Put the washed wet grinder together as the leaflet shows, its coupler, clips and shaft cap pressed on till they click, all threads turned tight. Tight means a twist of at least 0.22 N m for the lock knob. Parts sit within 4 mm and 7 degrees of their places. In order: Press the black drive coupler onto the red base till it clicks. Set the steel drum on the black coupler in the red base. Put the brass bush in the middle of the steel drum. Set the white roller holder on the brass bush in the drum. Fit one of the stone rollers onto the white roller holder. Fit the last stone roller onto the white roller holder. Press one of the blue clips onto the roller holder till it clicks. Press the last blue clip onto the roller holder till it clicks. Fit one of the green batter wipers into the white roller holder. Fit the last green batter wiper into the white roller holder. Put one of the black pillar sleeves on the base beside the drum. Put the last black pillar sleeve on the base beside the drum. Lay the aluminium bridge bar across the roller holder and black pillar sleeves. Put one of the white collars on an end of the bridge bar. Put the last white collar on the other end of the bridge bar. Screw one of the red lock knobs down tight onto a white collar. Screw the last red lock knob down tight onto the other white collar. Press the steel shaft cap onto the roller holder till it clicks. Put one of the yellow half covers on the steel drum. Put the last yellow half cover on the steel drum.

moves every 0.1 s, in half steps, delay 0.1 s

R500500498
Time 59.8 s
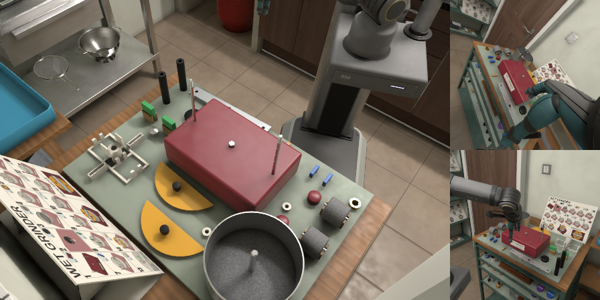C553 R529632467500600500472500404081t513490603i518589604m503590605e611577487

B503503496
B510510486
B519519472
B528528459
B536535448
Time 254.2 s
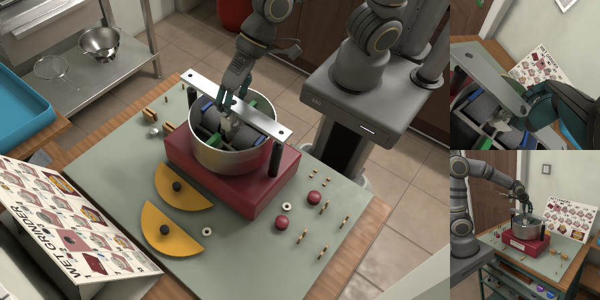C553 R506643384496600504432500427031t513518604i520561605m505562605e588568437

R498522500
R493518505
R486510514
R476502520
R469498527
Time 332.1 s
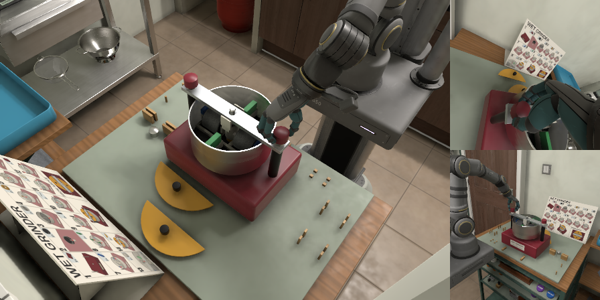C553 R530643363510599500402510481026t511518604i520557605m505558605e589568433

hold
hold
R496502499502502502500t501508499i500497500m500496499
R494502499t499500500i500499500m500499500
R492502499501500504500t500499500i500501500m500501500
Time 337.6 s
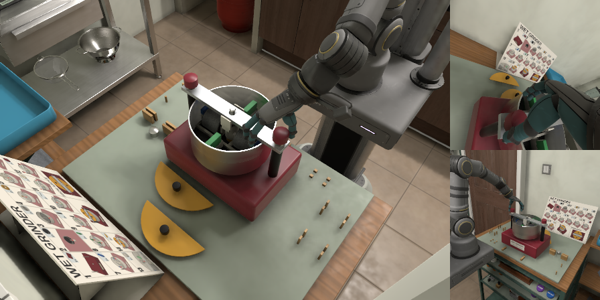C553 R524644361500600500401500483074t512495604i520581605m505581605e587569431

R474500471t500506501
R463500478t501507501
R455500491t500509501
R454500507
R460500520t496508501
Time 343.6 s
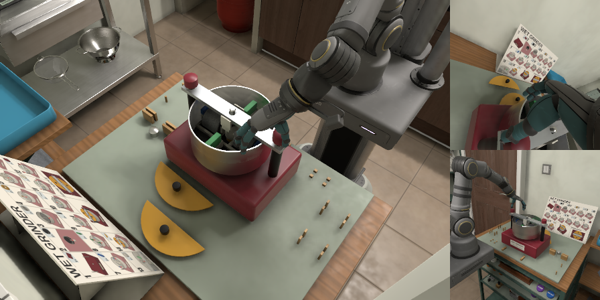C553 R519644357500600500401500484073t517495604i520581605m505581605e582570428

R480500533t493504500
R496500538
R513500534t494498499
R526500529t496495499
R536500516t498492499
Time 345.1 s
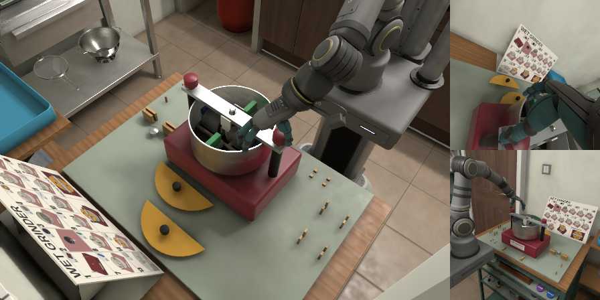C553 R520644357500600500401500483076t518493604i520581605m505581605e581570428

R468500523t496505501
R482500534t493505501
R496500540t491503500
R512500536t490500500
R527500531t488496499
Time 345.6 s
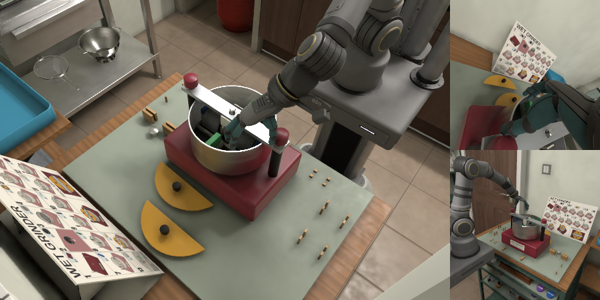C553 R515644361500600500401500484065t520503605i520581605m505581605e582570429

R539502521t490491498
R546502505t493487498
R544500489t499485498
R534500475t504486498
R520500467t508489499
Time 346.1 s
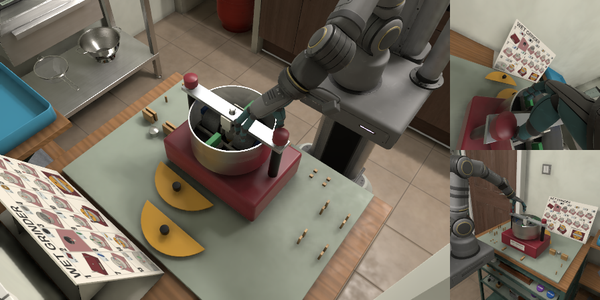C553 R521644365500600500401500483067t502502604i520581605m505581605e587568432

R504502464t510495500
R485500467t509499501
R472500473t507502501
R462500484t505504501
R458500497t502506501
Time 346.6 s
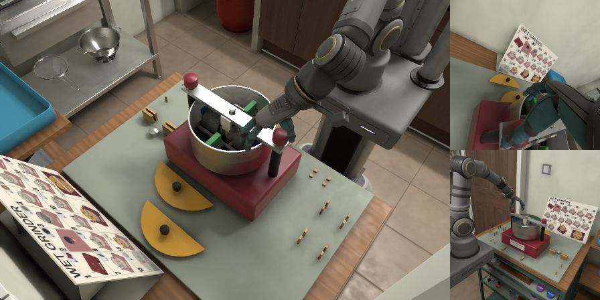C553 R521644358500600500401500483078t515490603i520581605m505581605e582570428

R460500512t499507501
R468500523t496506501
R480500533t494505501
R496500540t491503500
R514500539t489501500
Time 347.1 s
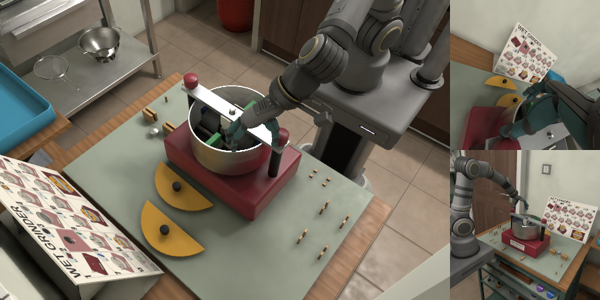C553 R515644360500600500401500484068t521500605i520581605m505581605e582570429

R527500533t488497499
R539502523t487492499
R547504512t487485498
R546502491t493481497
R538500478t501481497
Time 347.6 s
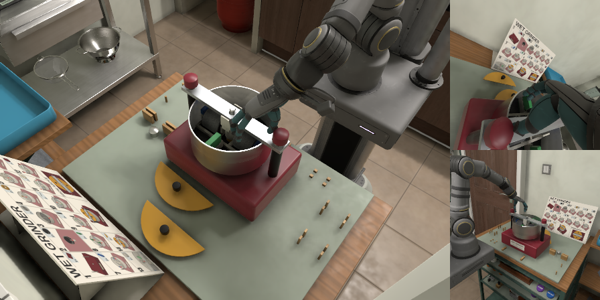C553 R519644365500600500401500484059t506509605i520581605m505581605e586569432

R524500478t506486498
Rt508493500
Rt507501501
Rt505506502
Rt503507502
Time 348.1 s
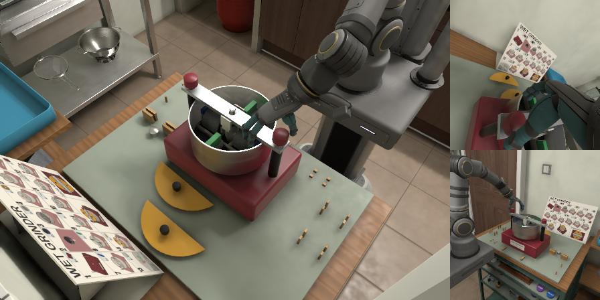C553 R524644362500600500401500483077t510491603i520581605m505581605e587569432

Rt502505501
R497500493t501504501
R493500483t501504501
R484500473t501505501
R474500473
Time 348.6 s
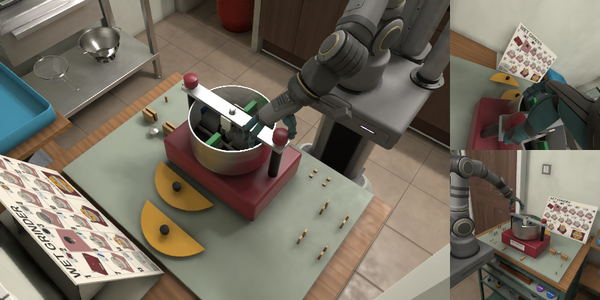C553 R524644360500600500401500483075t512494604i520581605m505581605e585569431

R463500480t502507501
R455500491t501509501
R455500505
R460500520t496508501
R473500530t495505501
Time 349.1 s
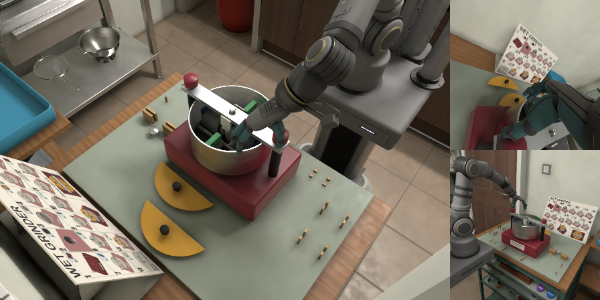C553 R517644357500600500401500484068t517500605i520581605m505581605e581570428

R488500537t494501500
R504500535t495498500
R521500530t496496499
R533500524t496493499
R540500513t498489499
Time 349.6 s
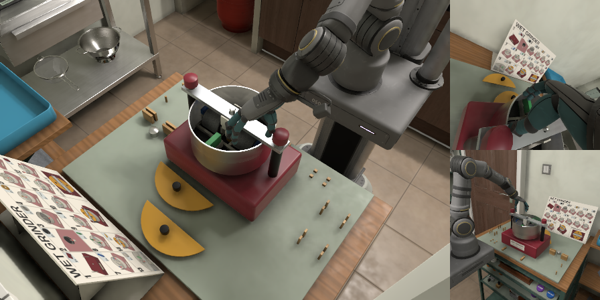C553 R516644364500600500401500484060t511509605i520581605m505581605e584569431

R543500497t501486499
R540500480t504485498
R527502468t508487498
R513502460t511491499
R494502463t511497500
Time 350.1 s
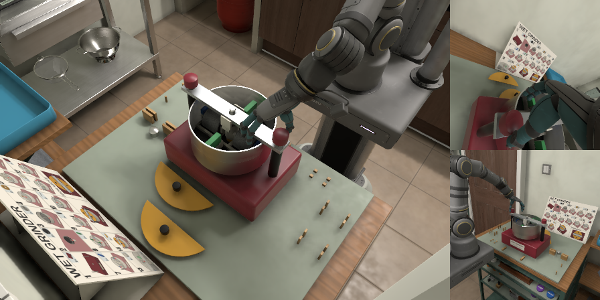C553 R524644362500600500401500483076t508492603i520581605m505581605e587568432

R477500468t507500501
R467500480t504502501
R461500492t500505501
R461500506t497507501
R463498516t495507501
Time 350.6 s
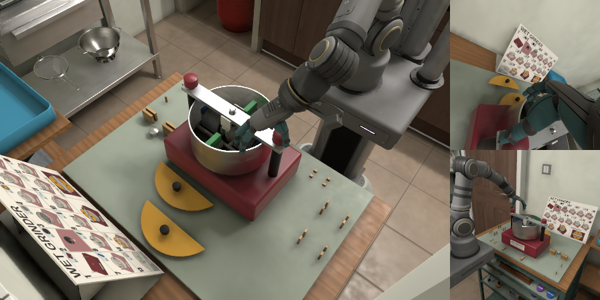C553 R518644357500600500401500483075t519493604i520581605m505581605e581570428

R473500528t493507501
R486500536t491505501
R503500541t489502500
R518500541t487502500
R531502531t485497499
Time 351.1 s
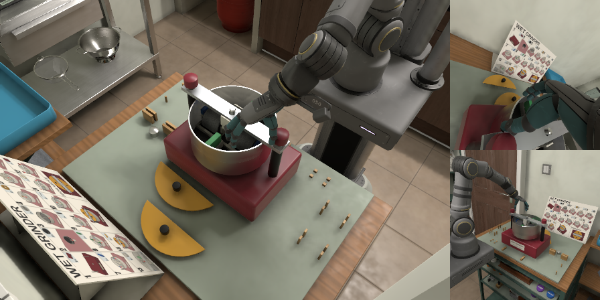C553 R515644362500600500401500484062t521506606i520581605m505581605e582569429

R544502517t486490498
R547502498t490485498
R541500482t497484498
R527500470t503487498
R510500465t506491499
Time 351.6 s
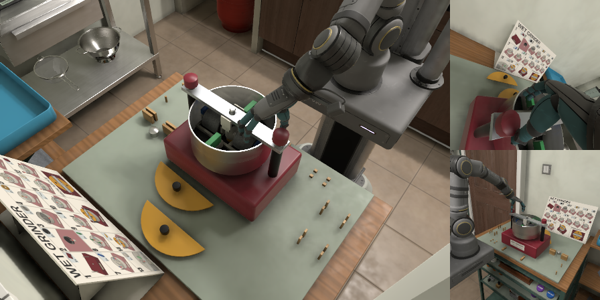C553 R523644364500600500401500483071t501497603i520581605m505581605e587568432

R494502465t509496500
R479500470t509500501
R467500478t509503501
R457500489t506506502
R455500505t502507502
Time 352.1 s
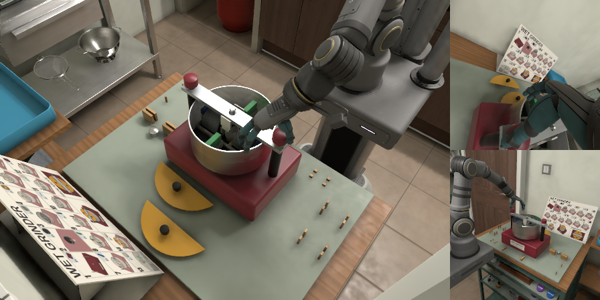C553 R521644357500600500401500483078t514490603i520581605m505581605e583569429

R460500520t499508502
R473500530t496508501
R486500538t493507501
R499498540t489509501
R512498540t485509502
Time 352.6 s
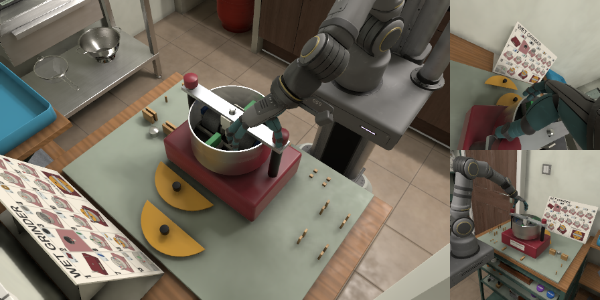C553 R516644360500600500401499484073t528495603i520581605m505581605e581570429

R527502533t482503501
R541504523t480495500
R545506507t479487498
R543506497t479477498
R537506494t476468496
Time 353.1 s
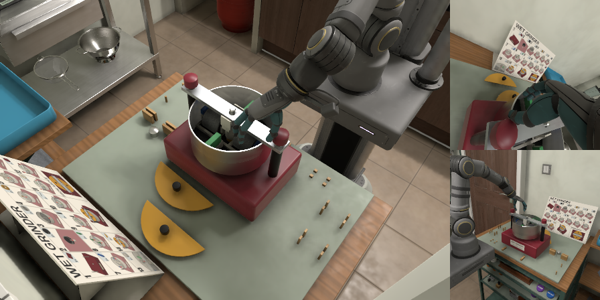C553 R520643363500600499401500485042t522526604i520581605m505581605e586569432

R531506497t476459495
Rt478451493
Rt481445490
Rt484441488
Rt486441486
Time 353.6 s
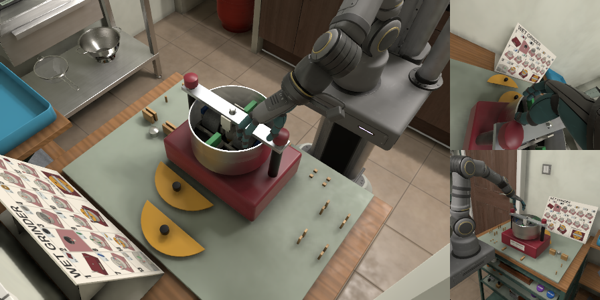C553 R521643360500600499401500484042t510527606i520581605m505581605e586569431

Rt488443485
Rt489443485
Rt490444484
R519512509t491443484
R511512508t493443484
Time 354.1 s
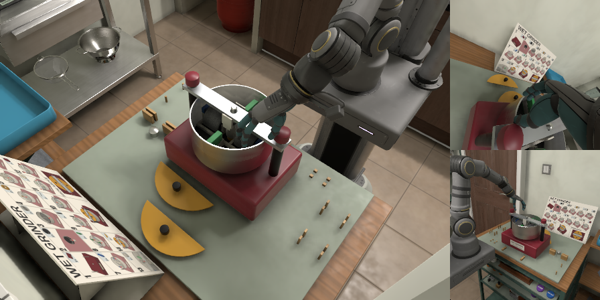C553 R521642361500600499401500484047t509521606i520581605m505581605e586569431

R501512506t496445484
R493512503t497446484
R489510502t495447484
R488508502t495452484
R486506500
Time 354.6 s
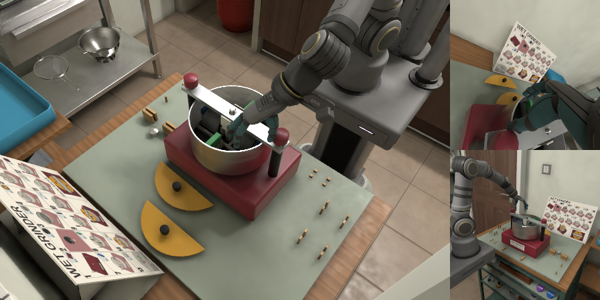C553 R516643360500600500401500484061t514507606i520581605m505581605e583569430

R484504499
R489502508t494466485
R497500528t494471487
R515498543t494476488
R534498550t491480489
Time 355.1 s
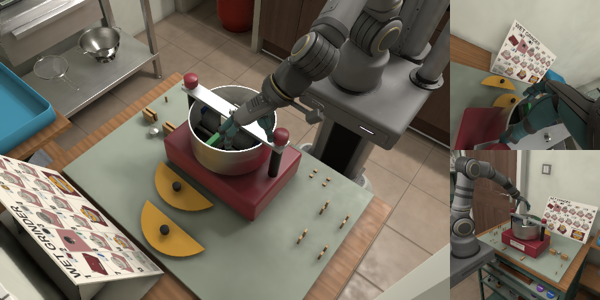C553 R512644361499600499401499484076t519492604i520581605m505581605e580570429

R551498545t486480490
R566502529t485477489
R572504508t481472489
R569506485t478467488
R563506476t478462488
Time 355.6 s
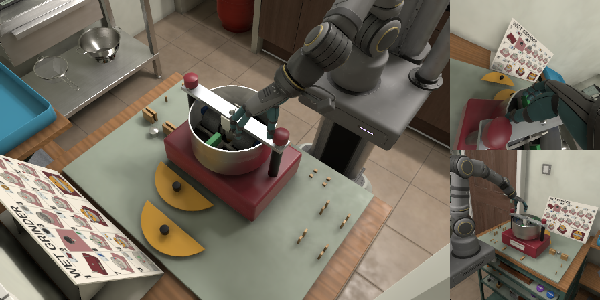C553 R519643365499600499401499486049t523519608i520581605m505581605e588568433

R552508480t479460488
Rt484456488
Rt491456491
Rt496453492
Rt498452493
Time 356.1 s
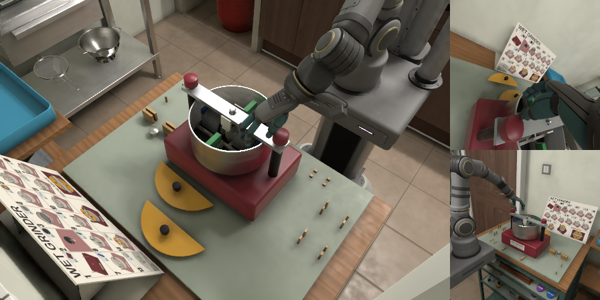C553 R523643362500600499401500484031t506537602i520581605m505581605e588568432

Rt500448496
Rt503448497
Rt506448499
Rt508448499
Rt509447499
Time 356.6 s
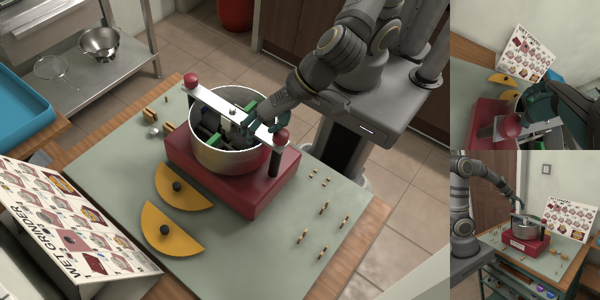C553 R523642362499600500401499483036t504532599i520581605m505581605e588568432

R524514500500494498500t509471504i500493500m500495500
R526516500500484498500t509475505i500488500m500489500
R530516501500466500500t509477505i500488500m500488500
R528514501500446498500t508479506i500498500m500498500
R530514501500432498500t508472506i500497500m500496500
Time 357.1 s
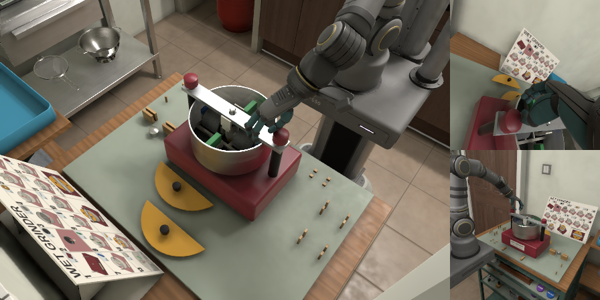C553 R525643363500600500405500468018t506539598i520569605m505570605e591568434

R530512501500424498500t506466506
R528510501500430500500t507458507
R526508502500442502500t508451506
R526510504500460502500t510479509i500495500m500495500
Rt511484508i500490500m500490500
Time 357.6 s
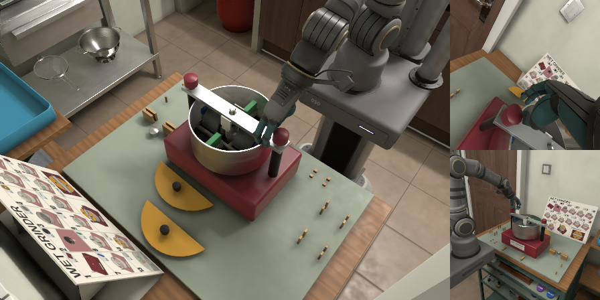C553 R527642363499600500427499432023t501533599i520568605m505568605e593568437

Rt513497503i500488500m500488500
Rt504488500i500488500m500488500
Rt501496500i499500500m500499499
Rt502508498i499496498m500496497
Rt502523495i498492497m499493495
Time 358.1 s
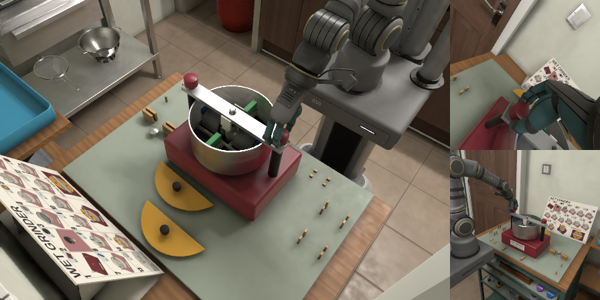C553 R530644363499600500431500428033t512512605i520558606m505558606e594568438

Rt502521495i499491497
Rt501521494i499486497m499486496
Rt501519495m500487497
hold
Rt502522494i497486496m500487496
Rt502524492i497485495m500487494
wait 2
R500500502500508498500
R500500502500520498500
